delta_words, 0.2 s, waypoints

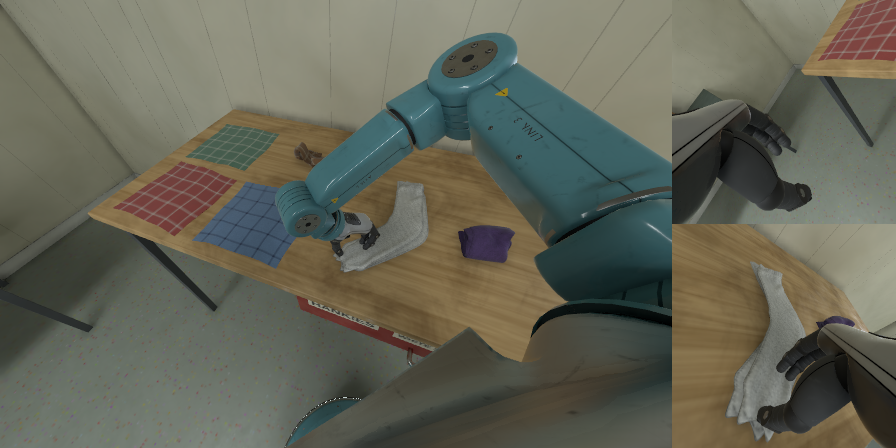R 38 466 321, 3 100 1, 90 -3 43, 46, tips 15 16 124, 21 77 125, 4 77 125. L -537 361 124, 1 100 0, 71 -1 -70, 50, tips 15 -14 124, 21 -79 125, 4 -79 125. Base. Head -28 50. Camera 1314, 0 77 64, 100 0 0

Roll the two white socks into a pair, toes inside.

R right 1 down 4 near 1 open 1t500500500i500500500m500500500 L right 0 open 1t500500500i500500500m500500500 B500500500 E499500
